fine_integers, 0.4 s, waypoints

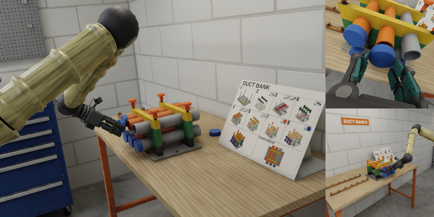R 747 -172 127, 63 -46 -62, -59 -81 0, 53. Base. Camera -253 -975 526, 84 48 -25, 47 -88 -10
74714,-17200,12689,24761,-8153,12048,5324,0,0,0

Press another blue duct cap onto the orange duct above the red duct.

74842,-17520,12705,24749,-8165,12036,4338,3,0,-8
